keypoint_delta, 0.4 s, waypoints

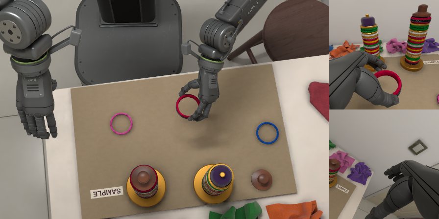R -206 902 235, 0 100 0, 2 0 -100, 81, tips 13 -10 103, 18 89 104, 3 90 105, -11 90 102, -24 88 86. L 68 1235 332, -56 78 -29, -39 6 92, 58, tips 13 -6 105, 20 -77 106, 5 -77 105, -8 -35 49, -18 -35 44. Camera 1370, 1 97 25, 100 -1 0

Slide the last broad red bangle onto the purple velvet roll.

R500500500500500500500500500 L538380395511499457520500494t500495500i500500500m500506500r500500500l501501501
